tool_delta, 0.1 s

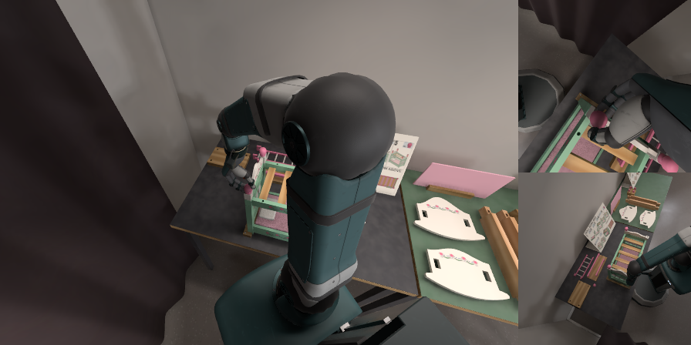R -39 554 404, 56 80 -23, -74 60 31, 29, tips 16 24 124, 22 69 125, 4 68 125. Base. Camera 895, 0 77 64, 100 0 0

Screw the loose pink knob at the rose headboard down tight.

R501498501500464452498t500500500i500497499m500500500 B500500500
